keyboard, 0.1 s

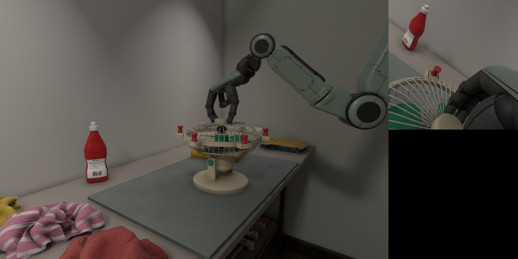R 96 101 804, -1 100 1, -79 -1 61, 38, tips 20 26 148, 32 84 150, 9 84 150, -14 51 67. Base. Camera 347, 0 17 98, 100 0 0

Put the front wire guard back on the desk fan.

> x15 thumb -1 -7 3 index 0 4 1 middle 0 4 1
